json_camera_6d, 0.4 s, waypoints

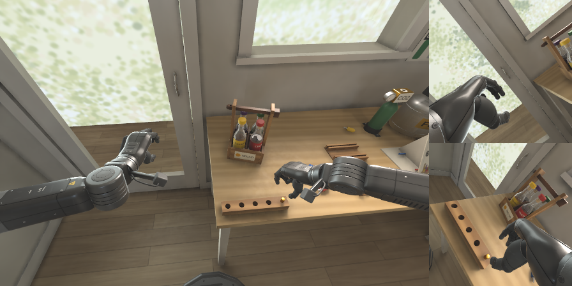R 236 152 613, -2 70 72, -52 -62 59, 29, tips 15 16 125, 15 76 126, 6 44 75, -10 41 66, -21 39 59. L -198 18 586, 3 14 99, -3 99 -14, 36, tips 15 -21 124, 24 -72 126, 6 -72 125, -10 -40 66, -21 -39 59. Base. Head -5 46. Camera 655, 0 -69 -72
{"right": {"position": [0.236, 0.152, 0.613], "rotation": [-0.852, 0.362, -0.378, -0.523, -0.618, 0.587], "gripper": 0.029, "thumb": [0.015, 0.016, 0.125], "index": [0.015, 0.076, 0.126], "middle": [0.006, 0.044, 0.075], "ring": [-0.010, 0.041, 0.066], "little": [-0.021, 0.039, 0.059]}, "left": {"position": [-0.198, 0.018, 0.586], "rotation": [0.999, 0.030, -0.035, -0.035, 0.990, -0.137], "gripper": 0.036, "thumb": [0.015, -0.021, 0.124], "index": [0.024, -0.072, 0.126], "middle": [0.006, -0.072, 0.125], "ring": [-0.010, -0.040, 0.066], "little": [-0.021, -0.039, 0.059]}, "base": [0.000, 0.000, 0.000], "head": [-0.089, 0.802]}

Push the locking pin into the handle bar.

{"right": {"position": [0.249, 0.178, 0.626], "rotation": [-0.833, 0.399, -0.385, -0.554, -0.602, 0.575], "gripper": 0.017, "thumb": [0.015, 0.025, 0.123], "index": [0.016, 0.063, 0.124], "middle": [0.006, 0.044, 0.073], "ring": [-0.010, 0.041, 0.066], "little": [-0.021, 0.039, 0.060]}, "left": {"position": [-0.197, 0.017, 0.586], "rotation": [0.999, 0.033, -0.030, -0.037, 0.990, -0.139], "gripper": 0.036, "thumb": [0.015, -0.020, 0.124], "index": [0.024, -0.072, 0.126], "middle": [0.006, -0.072, 0.125], "ring": [-0.010, -0.040, 0.066], "little": [-0.021, -0.039, 0.059]}, "base": [0.000, 0.000, 0.000], "head": [-0.089, 0.801]}
